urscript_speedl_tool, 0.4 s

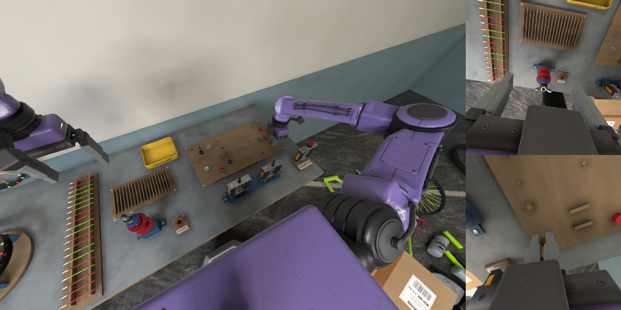R 193 571 480, 0 100 0, -29 0 96, 9. L -357 308 186, 0 100 0, 89 0 45, 94. Base. Head -27 55. Camera 620, 0 82 58, 100 0 0

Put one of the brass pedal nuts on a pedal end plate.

speedl(in_tool([0.158, -0.079, -0.076, -0.01, -0.01, -1.75]), a=5) # right
rq_move(255) # right
speedl(in_tool([0.000, 0.000, 0.000, 0.00, 0.00, 0.00]), a=5) # left
rq_move(0) # left
set_base([0.000, 0.000, 0.000])
set_head([0.00, 0.00])
